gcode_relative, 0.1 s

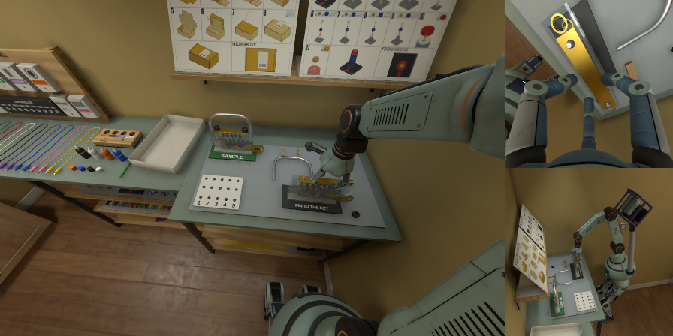R 383 3 176, 2 0 -100, 50 -87 1, 42, tips 0 -29 147, 26 15 147, -25 14 146. Base. Camera 47 217 665, 60 6 -80, 10 -100 0

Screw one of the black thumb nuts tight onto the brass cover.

G91 G1 X-3.4 Y-6.4 Z6.8 A0.0 B0.0 C0.0 S37.1
M100 (index) -0.6 -0.5 -1.0
